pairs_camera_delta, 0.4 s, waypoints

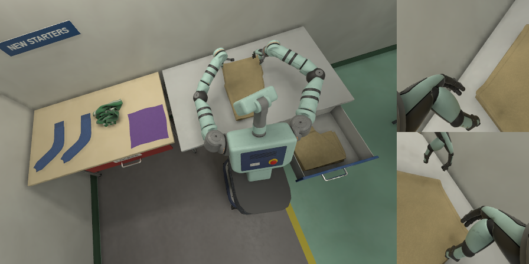R 409 -499 1336, 14 37 92, -51 -77 39, 59, tips 13 5 105, 17 76 106, 3 76 105. L 168 -499 1383, 14 37 92, 5 92 -38, 57, tips 13 -5 104, 18 -75 105, 3 -74 105. Base. Camera 1986, -14 -36 -92

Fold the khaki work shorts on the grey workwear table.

R: position x=-4 y=-43 z=+33 rotation rx=+2.0 ry=+4.1 rz=+10.3 grip=-11 thumb thumb_x=+0 thumb_y=+2 thumb_z=+0 index index_x=+0 index_y=-5 index_z=+0 middle middle_x=+0 middle_y=-6 middle_z=+0 | L: position x=+29 y=-3 z=+12 rotation rx=-0.2 ry=-0.1 rz=-0.3 grip=-14 thumb thumb_x=+0 thumb_y=-4 thumb_z=+0 index index_x=+0 index_y=+5 index_z=+0 middle middle_x=+0 middle_y=+4 middle_z=+0
